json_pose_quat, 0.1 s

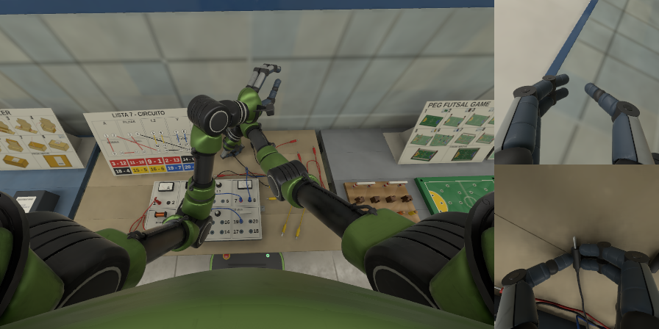R 590 73 -1, 4 4 -100, 62 -78 -1, 8, tips 0 -13 128, 12 12 131, -12 12 130. L 558 -77 471, 77 -61 16, -8 -35 -93, 23, tips 0 21 146, 12 -20 147, -12 -19 147. Base. Head 0 62. Camera 94 0 825, 47 0 -88, 0 -100 0
{"right": {"position": [0.590, 0.073, -0.001], "rotation": [0.012, -0.943, -0.331, -0.026], "gripper": 0.008, "thumb": [0.000, -0.013, 0.128], "index": [0.012, 0.012, 0.131], "middle": [-0.012, 0.012, 0.130]}, "left": {"position": [0.558, -0.077, 0.471], "rotation": [0.213, -0.373, 0.528, -0.733], "gripper": 0.023, "thumb": [0.000, 0.021, 0.146], "index": [0.012, -0.020, 0.147], "middle": [-0.012, -0.019, 0.147]}, "base": [0.000, 0.000, 0.000], "head": [0.000, 1.082]}

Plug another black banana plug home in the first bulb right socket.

{"right": {"position": [0.590, 0.071, 0.001], "rotation": [0.010, -0.944, -0.330, -0.026], "gripper": 0.000, "thumb": [0.000, -0.009, 0.127], "index": [0.012, 0.009, 0.128], "middle": [-0.012, 0.008, 0.129]}, "left": {"position": [0.560, -0.077, 0.471], "rotation": [0.212, -0.374, 0.528, -0.732], "middle": [-0.012, -0.020, 0.146]}}
